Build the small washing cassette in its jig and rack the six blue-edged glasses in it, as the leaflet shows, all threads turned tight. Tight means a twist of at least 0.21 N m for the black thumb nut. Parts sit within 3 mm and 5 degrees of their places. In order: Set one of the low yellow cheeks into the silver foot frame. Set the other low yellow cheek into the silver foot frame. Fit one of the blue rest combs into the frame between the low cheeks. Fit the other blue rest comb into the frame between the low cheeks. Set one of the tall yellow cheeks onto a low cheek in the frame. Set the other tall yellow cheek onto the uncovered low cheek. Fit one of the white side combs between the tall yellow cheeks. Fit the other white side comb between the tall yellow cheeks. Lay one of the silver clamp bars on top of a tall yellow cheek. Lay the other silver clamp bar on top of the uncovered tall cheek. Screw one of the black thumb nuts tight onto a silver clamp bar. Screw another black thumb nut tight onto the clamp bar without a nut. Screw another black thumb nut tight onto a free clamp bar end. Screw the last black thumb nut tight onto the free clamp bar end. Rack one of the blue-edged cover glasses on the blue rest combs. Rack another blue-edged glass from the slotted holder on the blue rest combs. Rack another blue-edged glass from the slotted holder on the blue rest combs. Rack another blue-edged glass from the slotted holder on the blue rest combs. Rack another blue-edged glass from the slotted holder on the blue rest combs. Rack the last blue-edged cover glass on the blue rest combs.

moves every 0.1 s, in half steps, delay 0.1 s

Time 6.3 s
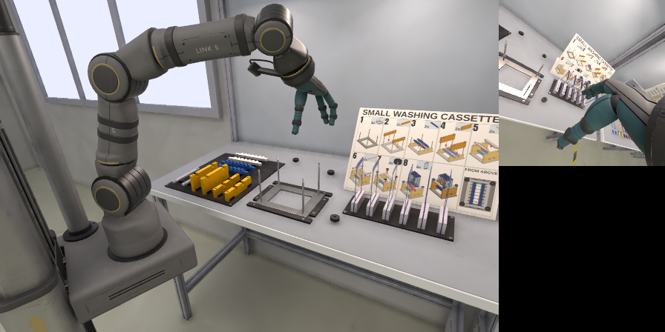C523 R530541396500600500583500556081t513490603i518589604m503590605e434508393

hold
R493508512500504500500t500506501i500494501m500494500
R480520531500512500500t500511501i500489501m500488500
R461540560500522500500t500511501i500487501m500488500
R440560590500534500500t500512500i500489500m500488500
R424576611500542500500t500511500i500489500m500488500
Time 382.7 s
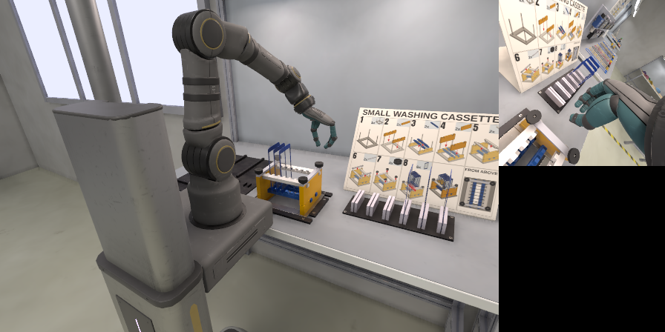C523 R552572448500600503587502450014t513526604i518553605m503552605e475493409

R667512424498506499500
R667512424496506498500
R667512425496506498500
R661514429496506498500
R640520438499506497500
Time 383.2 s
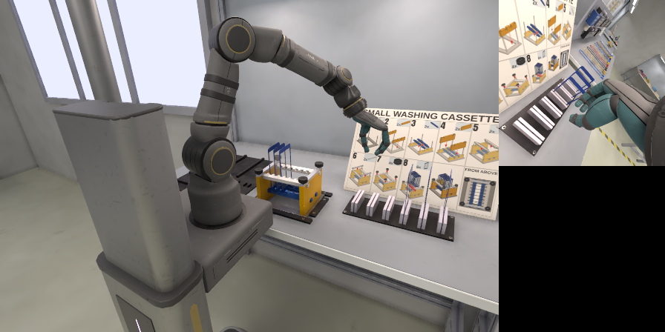C523 R583574433499600501584501446015t513526604i518554605m503554605e492498419

R613526450
R572530468
R539530484
R515524496
R504516500
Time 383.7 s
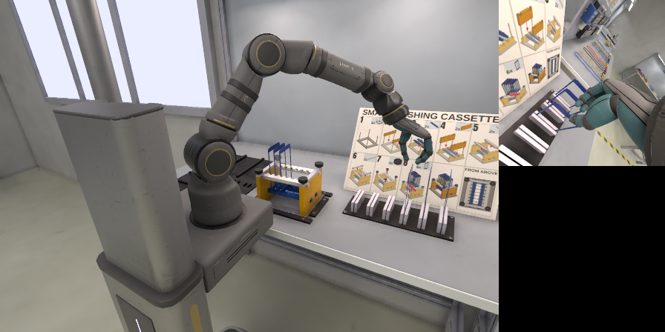C523 R604578424500600500583500444016t513526604i518554605m503554605e507506423

hold
hold
hold
hold
R500514500
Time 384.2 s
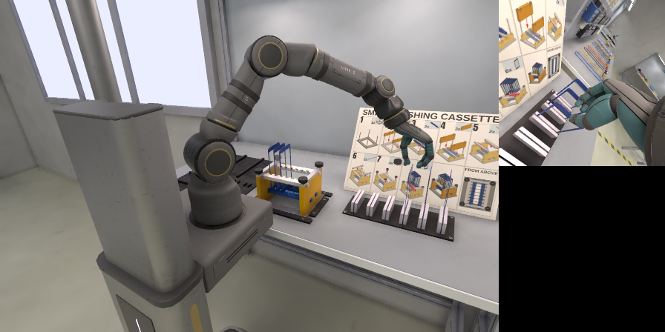C523 R604581424500600500583500444016t513526604i518554605m503554605e508507423

R500528500
R498536499
R499532502
R499522502
hold
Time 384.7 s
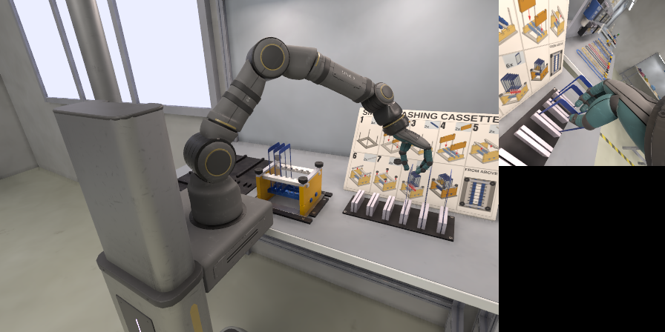C523 R604585424500600501583500444016t513526604i518554605m503554605e509508424

R500504500
hold
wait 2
Rt500506500i500495499m500494498
Rt501509498
Rt501509498i500495499m500494498
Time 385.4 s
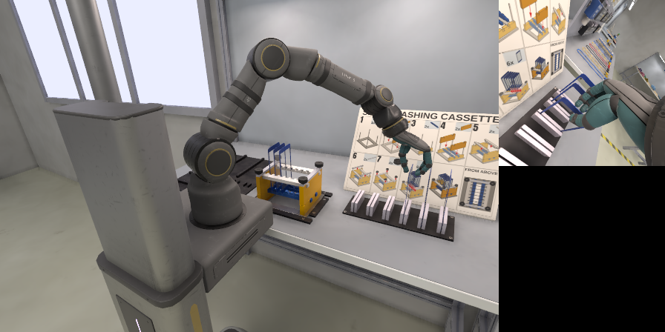C523 R604586424500600501583500444014t513527604i518553605m503552605e509509424

Rt501510497i500495498m501495497
Rt501508497i500495498m501495497
Rt501508498i500495499m501495497
Rt501508497m500495497
Rt500509496m500495497
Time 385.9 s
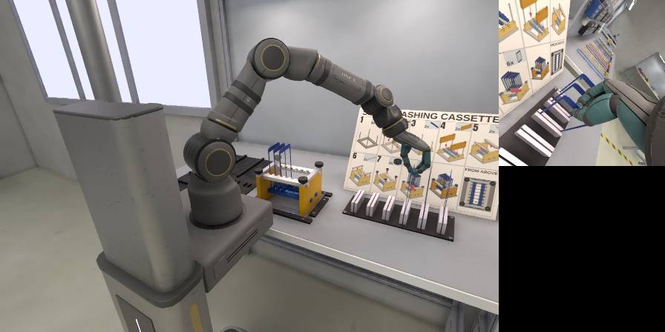C523 R604586424500600501583500444000t514536603i518546604m504546602e509509424

Rt500510496i499494498
Rm500495497
Rt500510496
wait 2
R500480500
R500462500
R500442500
R500436500
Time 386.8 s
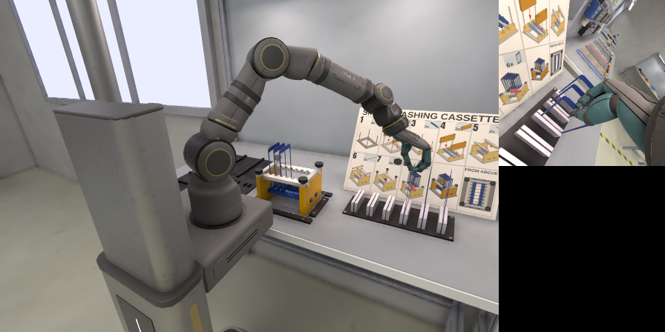C523 R604584424501600501583500444000t514537603i517546604m503546602e509508424

R500442500
R500454500
R500472500
hold
hold
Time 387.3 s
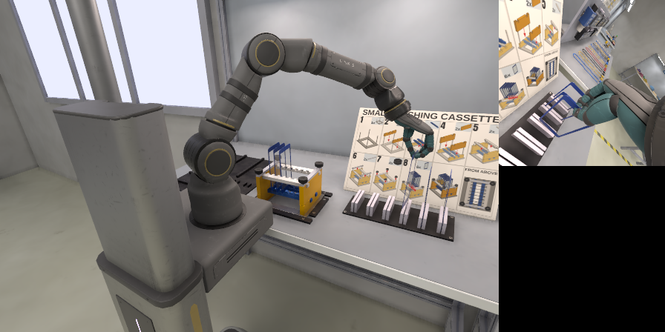C523 R604574424500600501583500444000t514537603i517546604m504545601e506506422

hold
hold
R478490510
R451480523
R412464538501498498500
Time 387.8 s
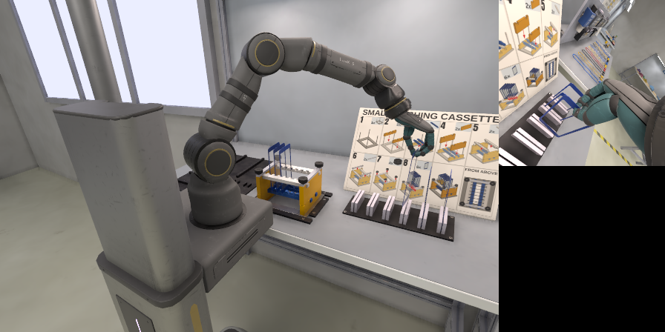C523 R604574424500600501583500444000t514537603i517546604m504545601e506505422

R380452553502494496500
R359444561502494496500
R345440567503494497500
R342440570503494497500
R340440569503494497500
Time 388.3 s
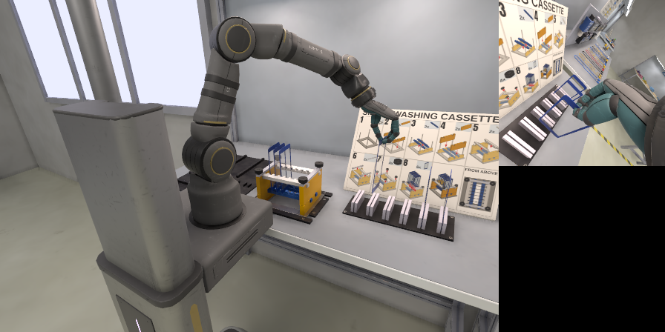C523 R582565434503600502584499446000t514537603i517546604m504545601e488496417

R340438569503492497500
R340438569502492496500
R340436569502494496500
R340438569502494496500
R343450568503494497500
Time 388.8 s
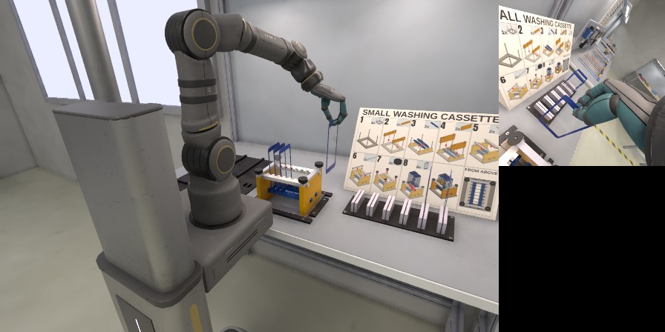C523 R552554447506600504587497450000t514537603i517546604m504545601e470492402

R351468563503494497500
R391512547
R434552528
R473566512
R491556505
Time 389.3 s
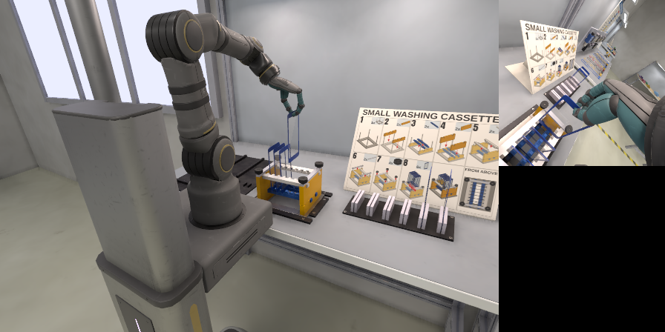C523 R527550458508599506588495453000t514537603i517546604m504545601e465493395

R499534502
R500520500
hold
hold
hold
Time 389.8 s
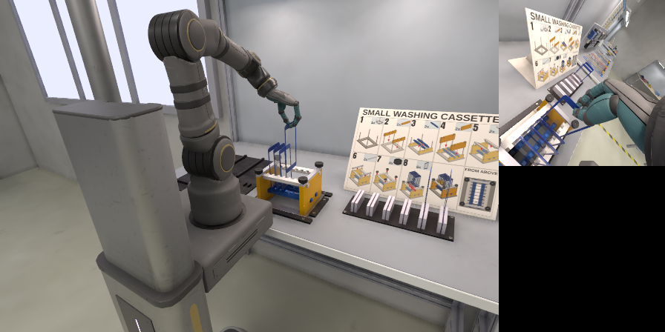C523 R525558458508599506588496453000t514537603i517546604m504545601e466493396

R502500501
hold
hold
R504506502502498501500
R504514500503496503500
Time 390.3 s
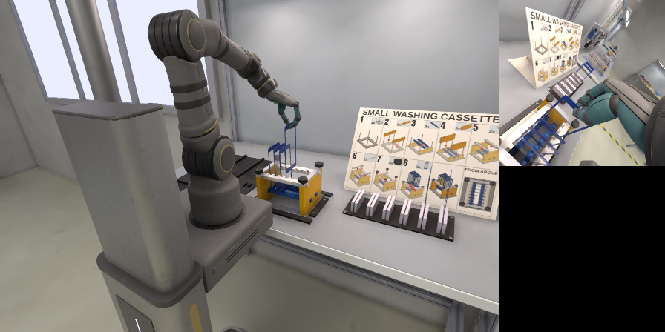C523 R525558458508599506588496453000t514537603i517546604m504545601e466493397

R504522500503494503500
R503526499
R502534501502498501500
R500544500
R499558502501500498500
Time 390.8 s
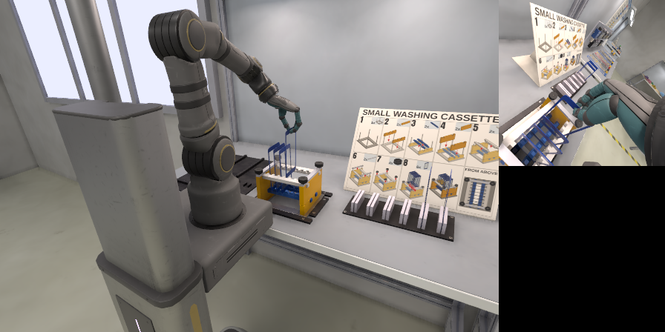C523 R526563458506599508589498455000t514537603i517546604m504545601e466493396

R497568501
R499564502499500497500
R499556502
R500542500498500499500
R500532500
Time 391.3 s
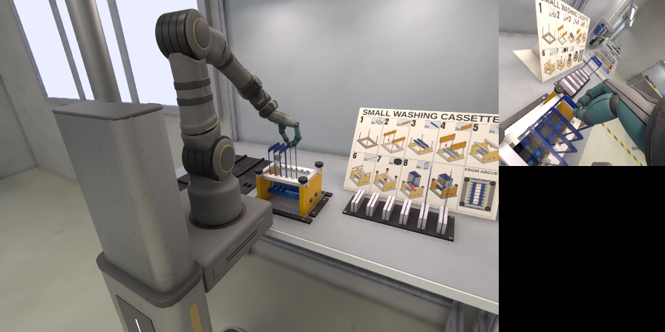C523 R525574459508599508589497455000t514537603i517546604m504545601e468493401

hold
R502510501
hold
hold
hold
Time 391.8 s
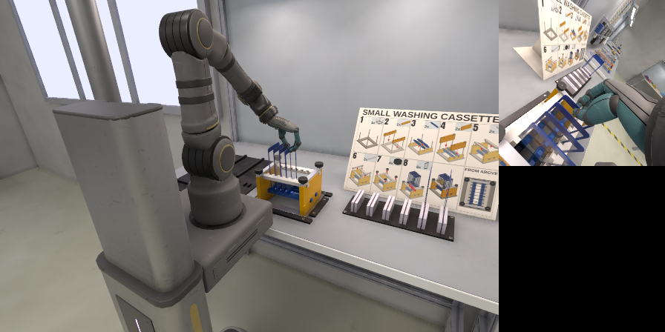C523 R525578459508599507589496455000t514537603i517546604m504545601e469492403

Rt500508497i500496498m500497499
Rt500503499i500498500m500499500
Rt500499500i500501500m500501500
R502496501t500499500i500501500
R507478499t500498500i500502500m500502500
R518460493t500498500i500502500m500503500
